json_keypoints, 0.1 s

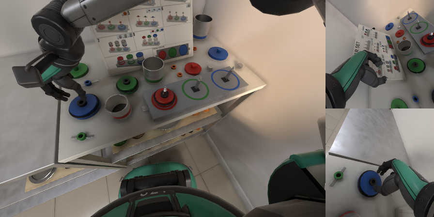R 421 231 63, 0 0 -100, 17 99 0, 39, tips 15 20 124, 24 74 125, 7 74 125, -10 40 66, -21 39 60. L 599 145 221, 1 -1 -100, -45 89 -1, 39, tips 16 -20 124, 24 -73 126, 7 -74 126, -10 -41 66, -22 -40 59. Base. Camera 181 -11 353, 49 -10 -87, -14 -99 4
{"right": {"points": [421.6, 230.3, 183.0, 416.5, 201.4, 62.9, 426.3, 259.9, 63.0], "thumb": [14.7, 19.8, 124.1], "index": [23.8, 74.0, 125.1], "middle": [6.6, 74.3, 125.4], "ring": [-9.6, 40.1, 65.7], "little": [-21.3, 38.7, 59.7]}, "left": {"points": [597.4, 146.3, 341.4, 585.5, 171.7, 221.0, 612.3, 118.8, 221.8], "thumb": [15.5, -19.6, 124.1], "index": [24.2, -73.5, 125.8], "middle": [6.5, -74.3, 125.6], "ring": [-10.0, -40.6, 65.6], "little": [-21.8, -39.5, 59.3]}, "base": [0.0, 0.0, 0.000]}

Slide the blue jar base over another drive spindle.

{"right": {"points": [420.2, 228.7, 168.1, 415.1, 199.6, 48.0, 424.9, 258.3, 48.1], "thumb": [14.8, 19.6, 124.1], "ring": [-9.6, 40.0, 65.6], "little": [-21.2, 38.7, 59.8]}, "left": {"points": [597.8, 146.3, 341.3, 585.9, 171.7, 220.9, 612.7, 118.8, 221.7], "thumb": [15.5, -19.3, 124.1], "index": [24.2, -73.6, 125.8], "middle": [6.5, -73.7, 125.1], "ring": [-10.0, -40.6, 65.5], "little": [-20.9, -39.8, 59.3]}}
